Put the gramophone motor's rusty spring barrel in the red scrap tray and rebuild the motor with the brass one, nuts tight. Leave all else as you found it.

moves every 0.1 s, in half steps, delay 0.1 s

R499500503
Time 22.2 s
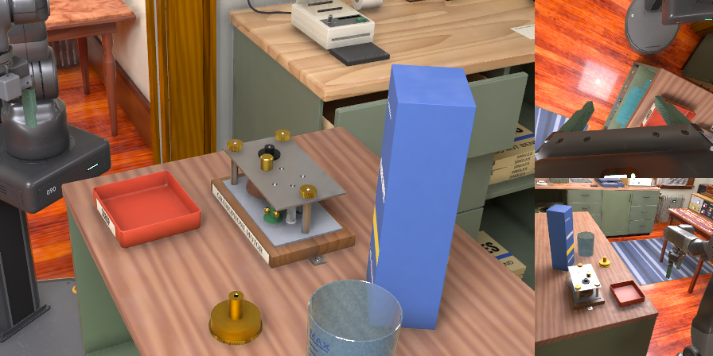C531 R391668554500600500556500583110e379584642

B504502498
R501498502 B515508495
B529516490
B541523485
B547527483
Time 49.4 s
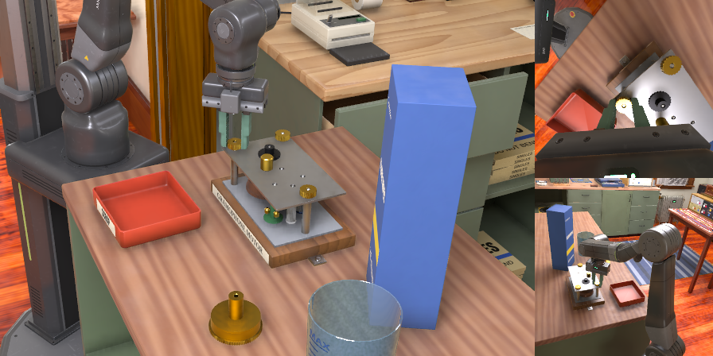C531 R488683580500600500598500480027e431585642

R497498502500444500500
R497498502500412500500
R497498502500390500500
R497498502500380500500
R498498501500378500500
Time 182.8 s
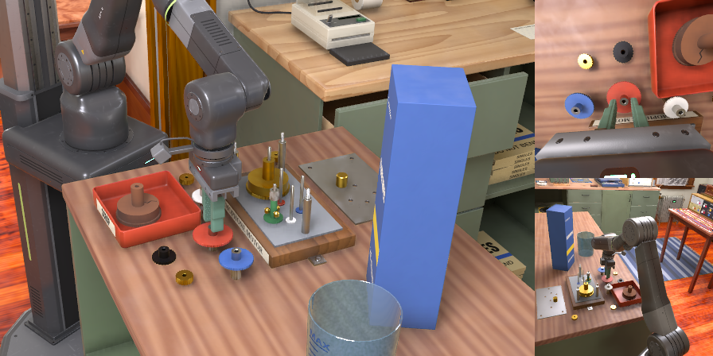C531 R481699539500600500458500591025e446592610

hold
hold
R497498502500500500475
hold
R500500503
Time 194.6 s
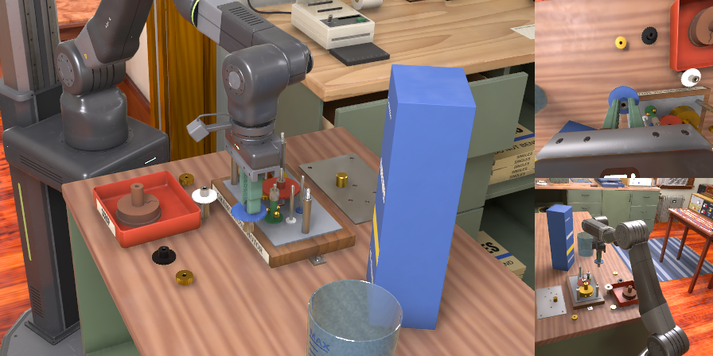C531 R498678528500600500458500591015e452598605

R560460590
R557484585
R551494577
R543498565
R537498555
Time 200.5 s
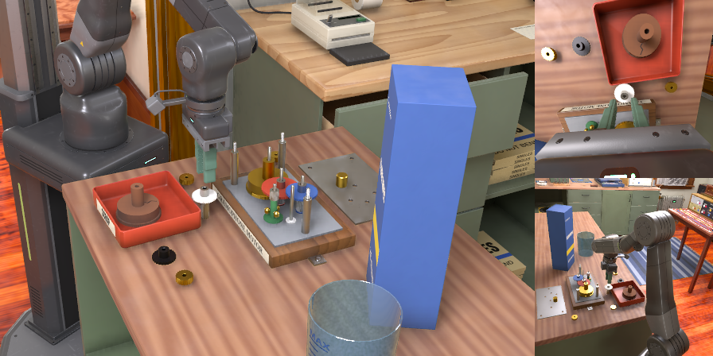C531 R475690563500600500458500591025e436580629

hold
R498498501
hold
R498500501
R500510503
R500520503
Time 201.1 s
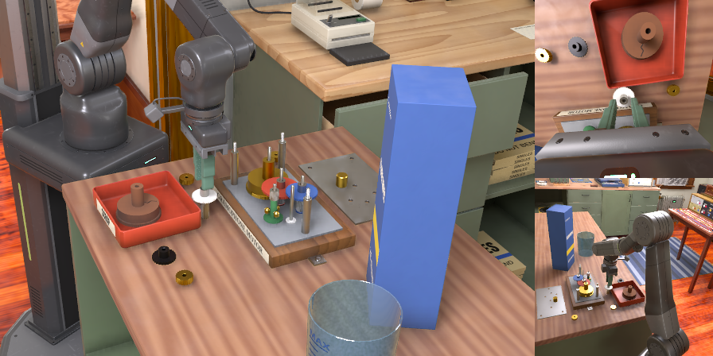C531 R475693563500600500458500591025e437580628

R500522503
R498520501
R498512501
hold
hold
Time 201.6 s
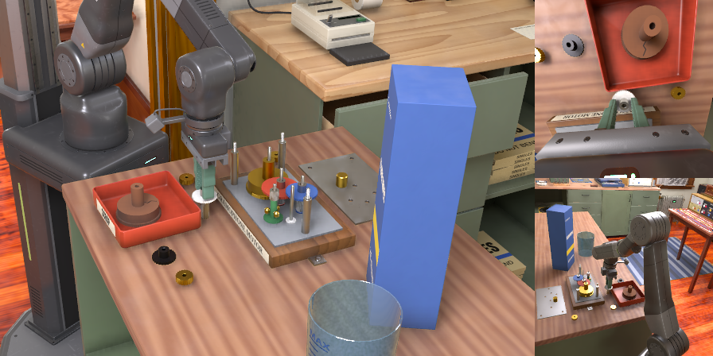C531 R475698563500600500458500591025e439582626

R500498503500500500475
hold
hold
hold
hold
hold
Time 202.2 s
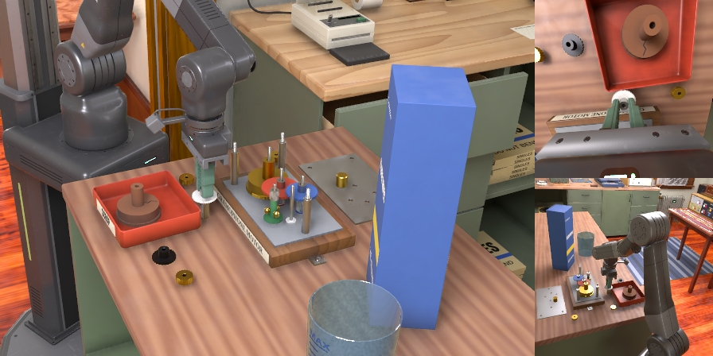C531 R475698563500600500458500591015e439582626

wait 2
R498484501
R503466500
R515436497
R531414492
R551402485
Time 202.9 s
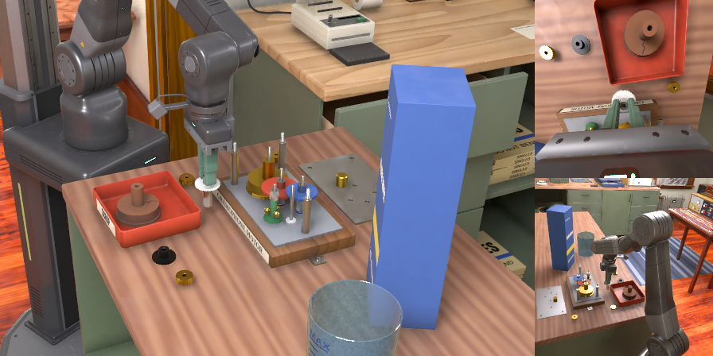C531 R478689562500600500458500591015e437580628

R569406479
R583426474
R589448472
R584474476
R573492479
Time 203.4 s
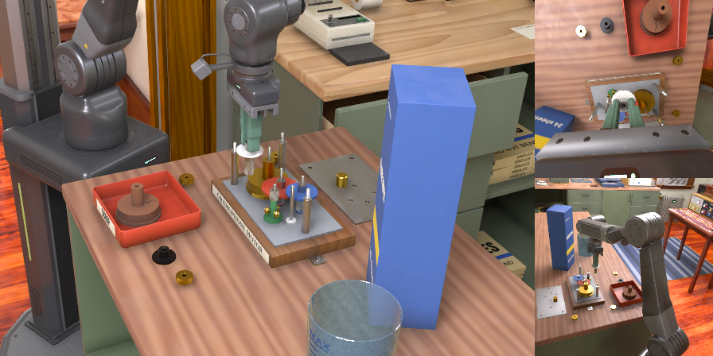C531 R498669555500600500458499591015e443583627

R560500481
R550498483
R539498489
R530500493
R516506495
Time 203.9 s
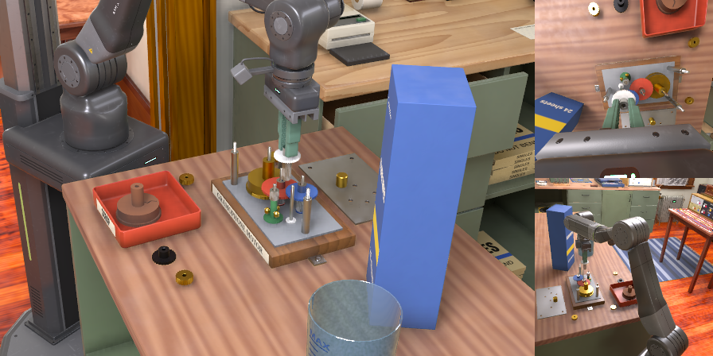C531 R512669551500600501458499591015e454590621

R506510498
R502508499
hold
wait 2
R498500504
R498504504
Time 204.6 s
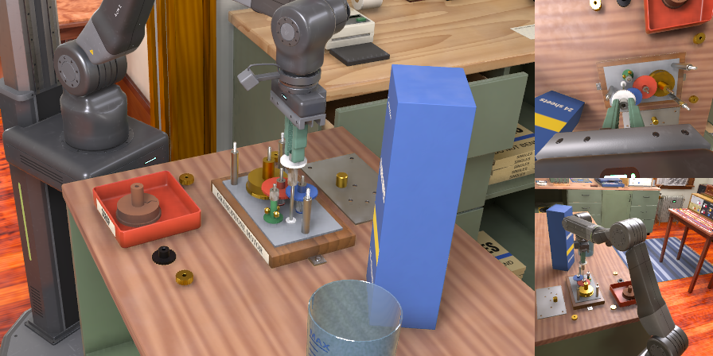C531 R514671550500600500458500591015e456592619

R500508503
R498514501
R498528501
R497540502
R497546502
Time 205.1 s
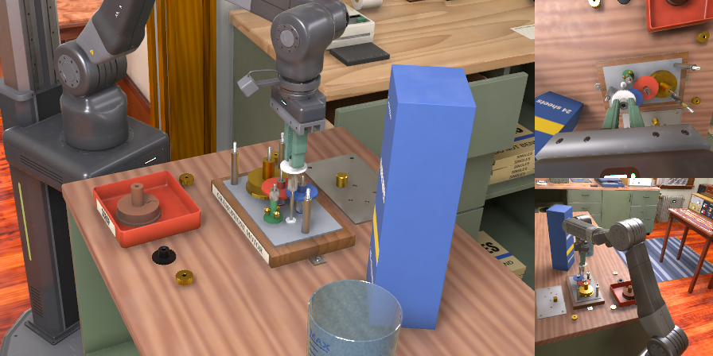C531 R514675550500600500458500591015e456592619

R497548502
R497546502
R497542502
R497530502
R497518502
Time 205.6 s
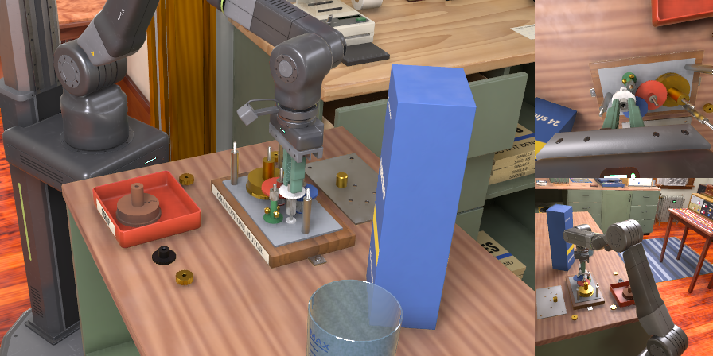C531 R514687550500600500458500591015e459595617

hold
hold
R497500502
hold
R497500502500500500510
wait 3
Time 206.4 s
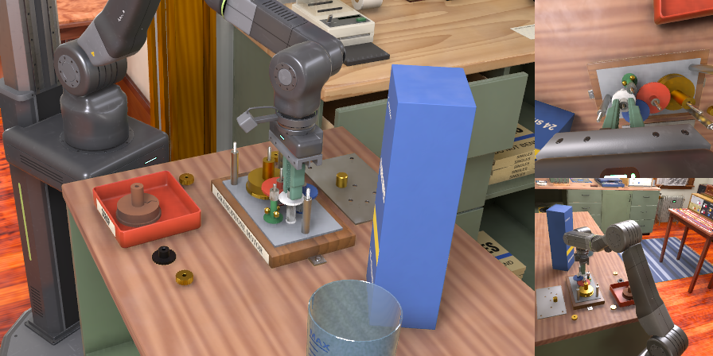C531 R514689550501600500458500591015e459595617

hold
hold
R500482503
R500466503
R501460504
R503466508500500500509
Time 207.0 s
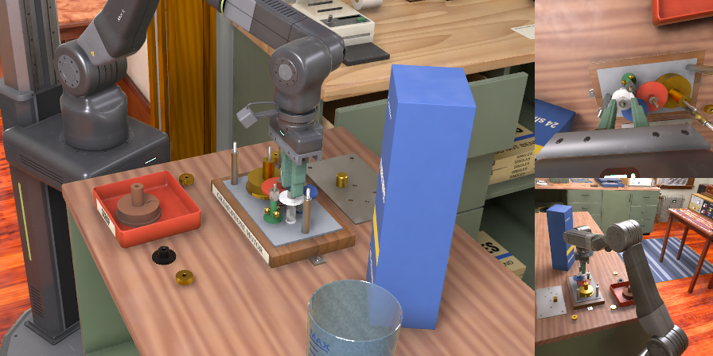C531 R514686550500600500458500591025e459595617

R511478522
R524492540500498500500
R538498562
R548498579500496500500
R554498592500496500500
